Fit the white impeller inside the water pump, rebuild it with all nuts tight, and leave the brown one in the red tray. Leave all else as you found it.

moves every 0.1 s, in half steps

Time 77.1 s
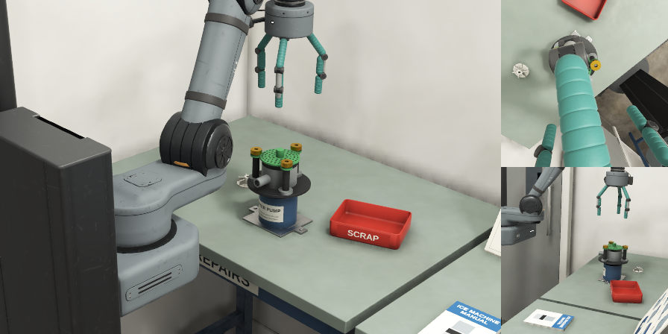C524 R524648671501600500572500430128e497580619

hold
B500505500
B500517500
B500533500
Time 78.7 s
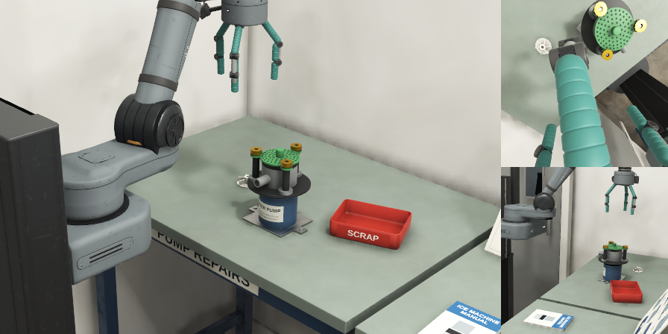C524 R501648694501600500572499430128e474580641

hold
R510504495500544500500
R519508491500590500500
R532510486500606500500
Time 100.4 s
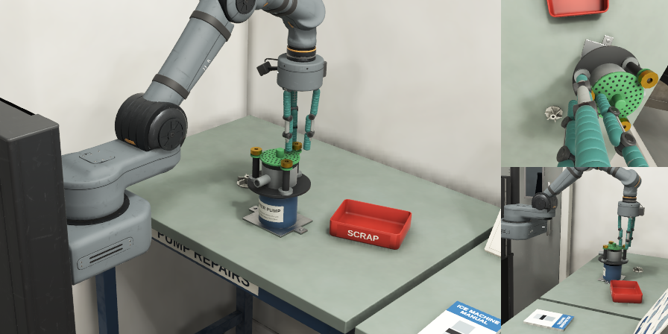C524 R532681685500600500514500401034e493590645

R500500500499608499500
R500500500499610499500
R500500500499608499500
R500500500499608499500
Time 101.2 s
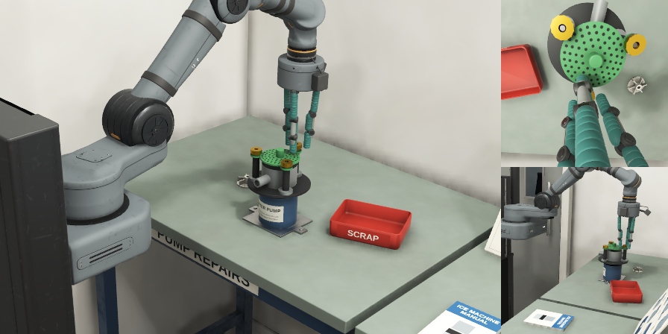C524 R532681685500600500400500491033e490591647

R500500500499514499500
R500500500499452499500
R500500500500404500500
R499500499501384501500
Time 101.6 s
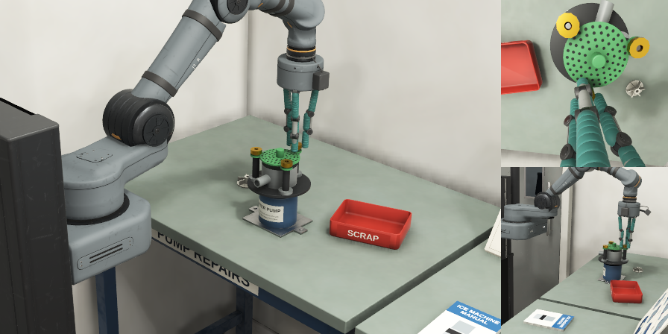C524 R532681685500600500406500465024e490591647

R499500499501380501500
R499500499501380501500
R499500499501382501500
R499500499501380501500
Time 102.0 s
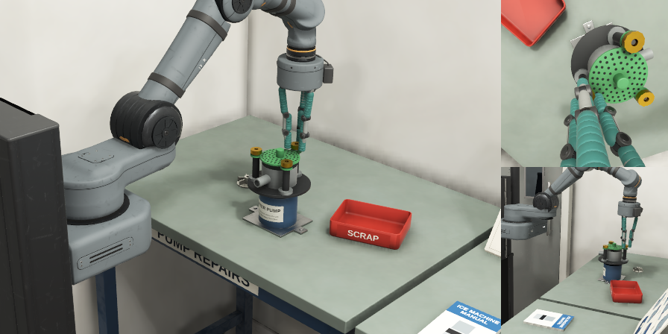C524 R532681685500600500470500405024e492590646

R499500499501382501500
R499500499501382501500
R500500497501382501490
R501500499501382501500
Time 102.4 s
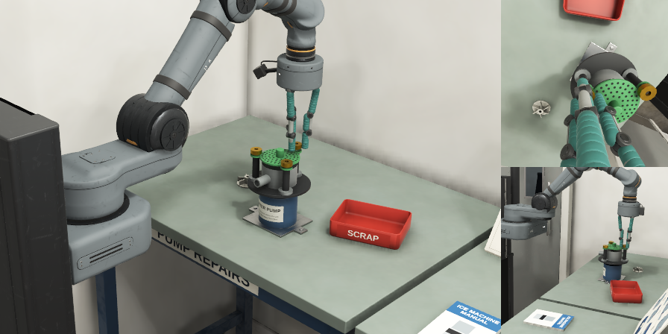C524 R532681685501600500556500417023e494590644

R501500499501382501500
R501500499500380500500
R501500499500380500500
R501500499501380501500
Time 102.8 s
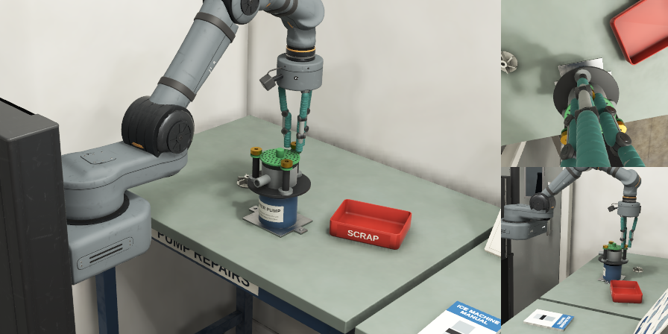C524 R532681685500600500600500491023e495590642

R501500499501380501500
R500500500500380500500
R500500500500380500500
R500500500501382501500
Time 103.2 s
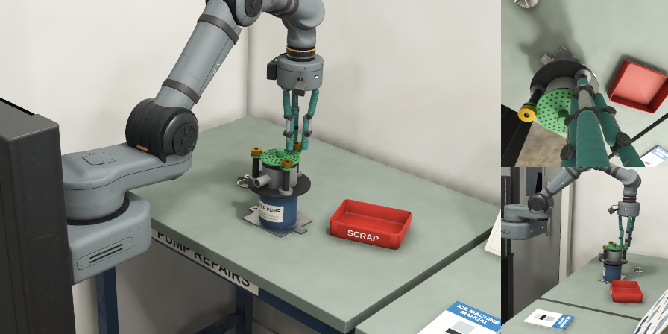C524 R532681685500600500569500573023e496591641

R500500500501380501500
R500500500501382501500
R500500500501388501500
R500500500500430500500
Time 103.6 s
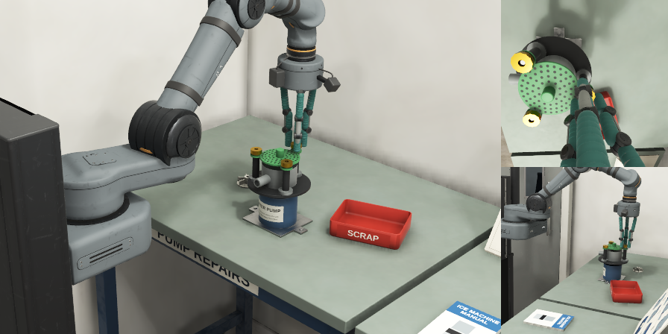C524 R532681685500600500488500599023e497591640

R500500500500476500500
hold
hold
R500500500500500500511
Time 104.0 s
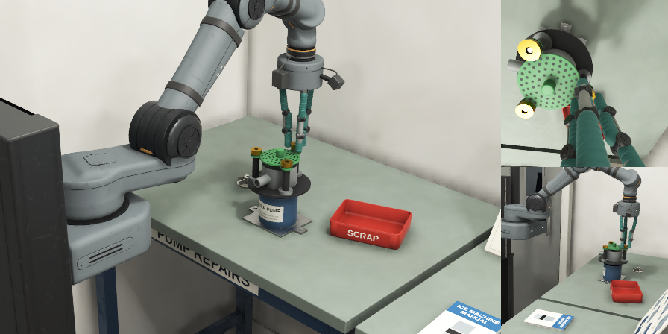C524 R532681685500600500478500597023e498592640

R500500500500508500500
R499500501500550500500
R499500501500594500500
R500500500500614500500
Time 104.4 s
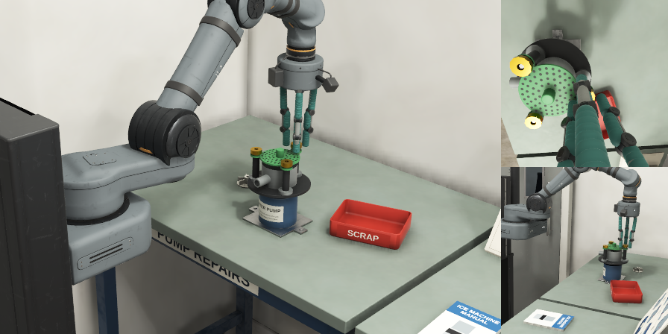C524 R532681685500600500513500599035e497591641

R501500499500620500500
R500500500500620500500
R500500500500620500500
R500500500499618501500
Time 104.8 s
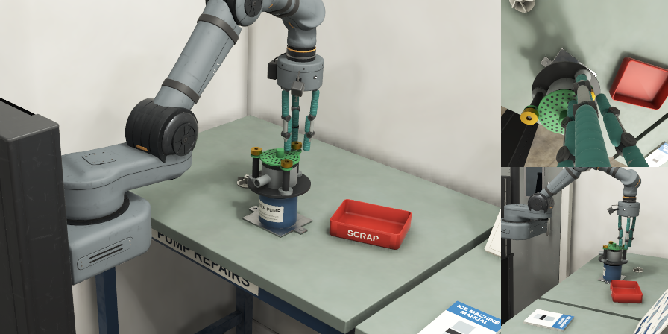C524 R532681685500600500587500550035e496590641

R500498500497616500500
R500500500499618499500
R499500501499620499500
R500500500500620500500
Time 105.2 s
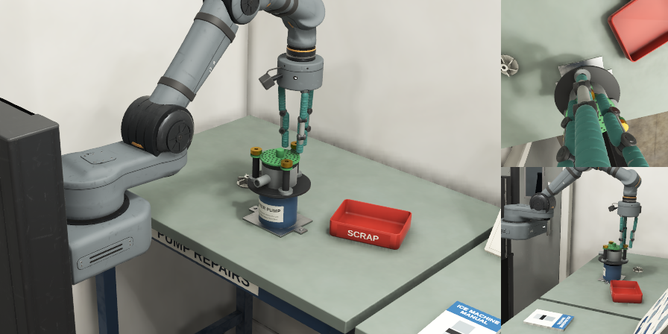C524 R532681685500600500593500464035e495590643

R500500500500618500500
R500500500500618500500
R500500500499620499500
R500500500499618499500
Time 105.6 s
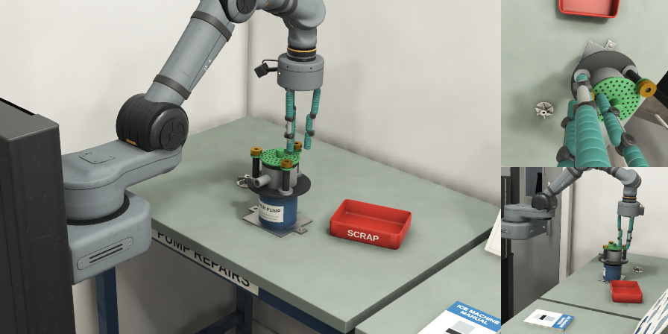C524 R532681685500600500530500405035e493590644

R500500500499618499500
R500500500500618500500
R500500500500620500500
R500500500500618500500
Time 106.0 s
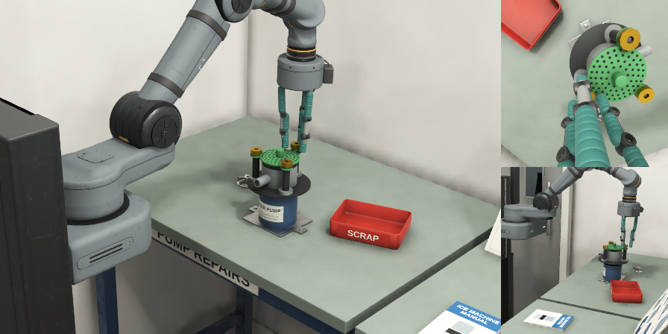C524 R532681685500600500444500417035e491590646

R500500500499618499500
R501500501497620500500
R501500501499612501482
R500500500500568500500
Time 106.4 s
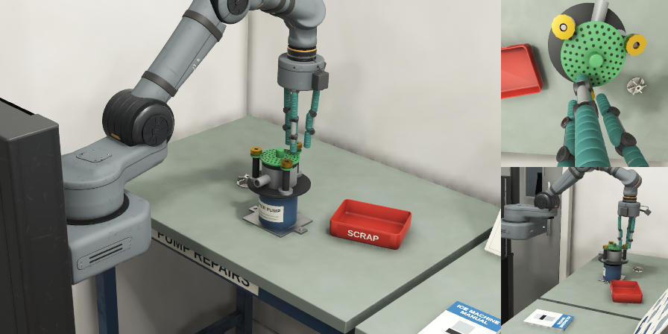C524 R532681685499600500400499490033e490591647

R500500500499514499500
R499500501500452500500
R500500500501406499500
R500500500503384500500
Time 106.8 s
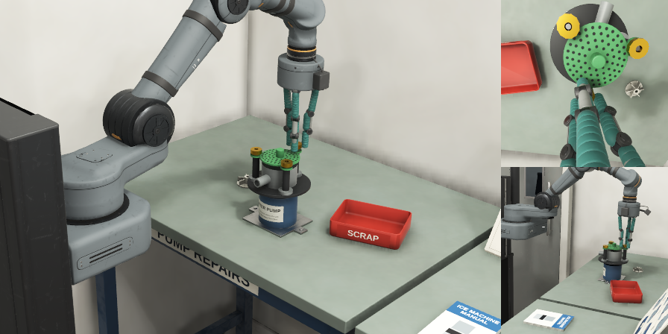C524 R532681685500600500407500464024e490590647

R500500500501382501500
R500498500500382500490
R500498500500382500500
R500498500501380501500
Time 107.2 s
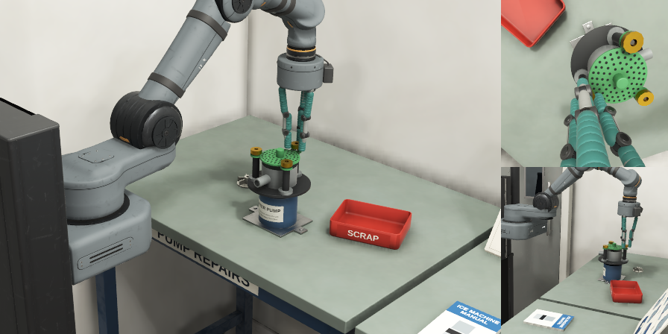C524 R532681685500600500469500405023e492590646

R500498500501380501500
R500498500501382501500
R499498499501382501500
R499498499501382501500
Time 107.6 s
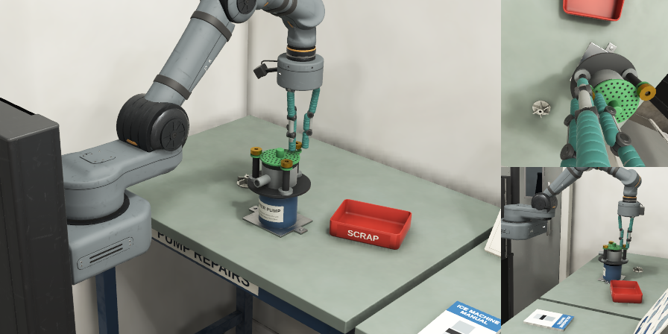C524 R532681685501600500556500417023e494590644

R499498499501382501500
R499498499501380501500
R499498499500380500500
R499498499500382500500
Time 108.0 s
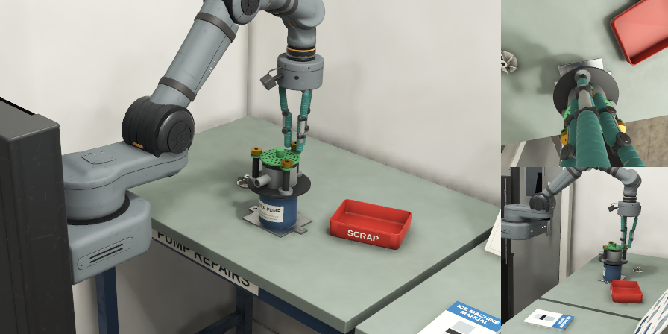C524 R532681685501600500600499492023e495590642

R499498499501380501500
R499498499501382501500
R501498499500380500500
R501500499500380500500
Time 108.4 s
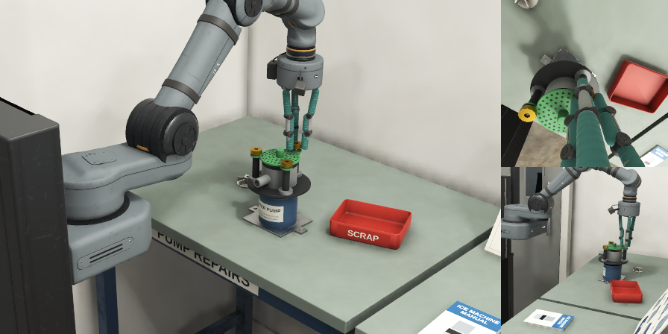C524 R532680685500600500568500573023e496591641

R501498499501382501500
R500496500501382501500
R500492500501388501500
R500492500500430500500
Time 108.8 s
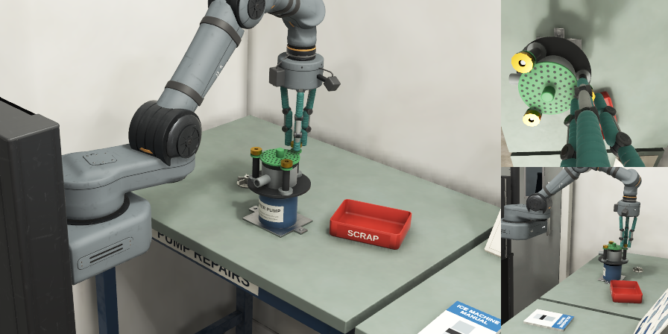C524 R532680685500600500488500599023e497591640

R500496500500476500500
R500500500
hold
R500496500
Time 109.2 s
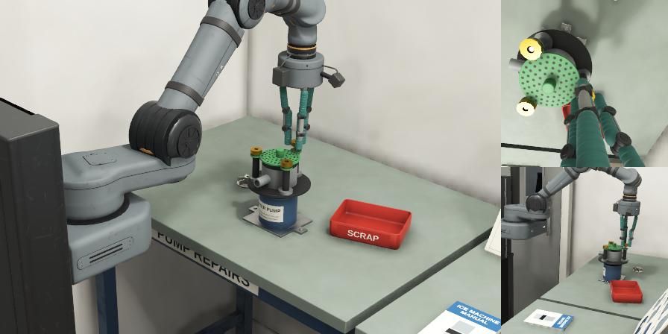C524 R532679685500600500477500597023e497591640

R500474500
R496454502500508500500
R479458502500546500500
R459474506499586499500
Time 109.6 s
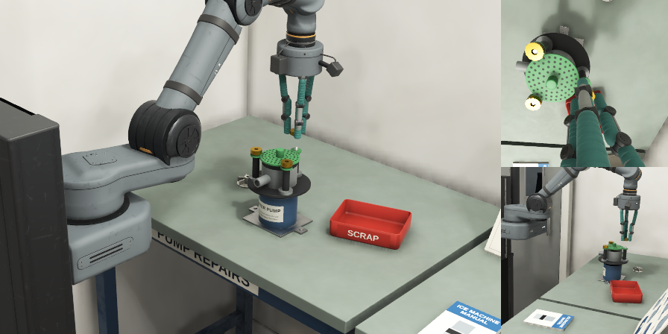C524 R530672685500600500492500600023e495589639

R428500510497606500500
R401522513499610501500
R393538513497606500500
R396546513497606500500
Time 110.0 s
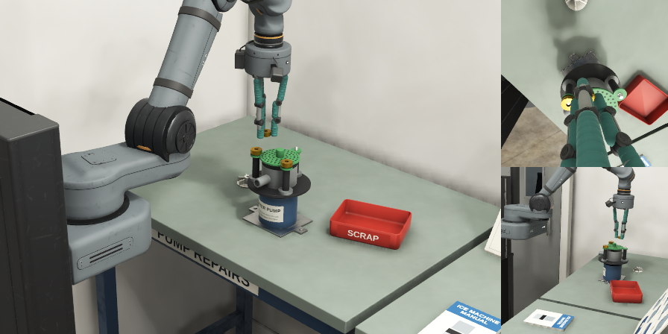C524 R511676688500600500565500576023e484583640

R397556514500608500500
R399564513500610500500
R401570510500612500500e459504530
R408574511500610500500
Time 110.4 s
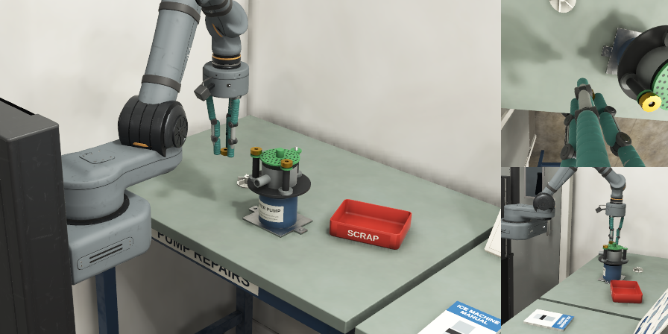C524 R489690691501600499600499504023e473582646

R417582511500612500500
R427590509500610500500
R445594507501610499500
R466590504501606499500
